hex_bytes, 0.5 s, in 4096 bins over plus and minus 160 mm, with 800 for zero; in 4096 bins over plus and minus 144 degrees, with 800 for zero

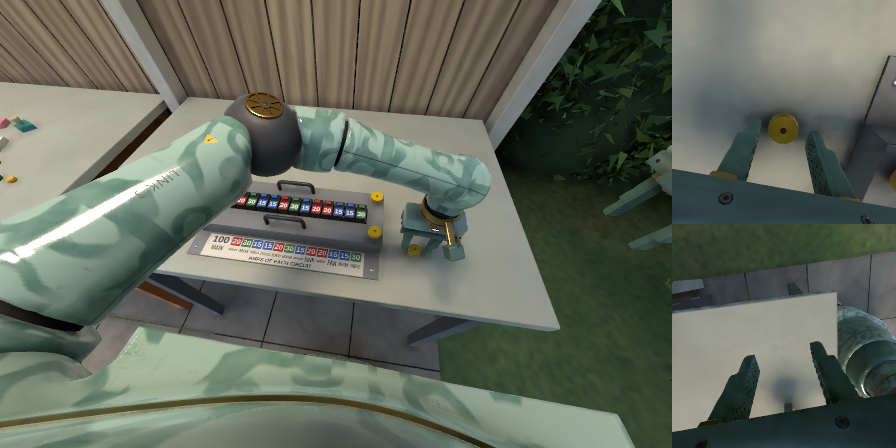R 444 282 186, -1 100 0, -5 0 -100, 51. L 187 460 245, -1 100 -1, -98 -1 20, 44. Base. Head 9 56. Camera 491, 0 83 55, 100 0 0

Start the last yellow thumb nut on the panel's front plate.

8008008008008008008A17F47F38BB800800800DA4800800800800800
